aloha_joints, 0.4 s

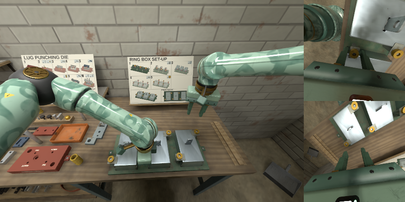R joints 124 43 -121 110 132 -88 103, 443 -211 230, 0 0 -100, 31 95 0, 40. L joints 103 8 -120 115 104 -72 37, 323 16 78, 1 1 -100, 100 1 1, 39. Torso joints 375. Base. Camera 138 -4 570, 76 -4 -65, -5 -100 0
[1.791, 0.140, -2.098, 2.011, 1.809, -1.260, 0.654, 0.35, 2.163, 0.751, -2.105, 1.922, 2.309, -1.536, 1.795, 0.36, 0.375, 0.000, 0.000, 0.000]

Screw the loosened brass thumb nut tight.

[1.813, 0.141, -2.084, 2.019, 1.837, -1.268, 0.653, 0.35, 2.163, 0.751, -2.105, 1.922, 2.309, -1.536, 1.795, 0.36, 0.375, 0.000, 0.000, 0.000]
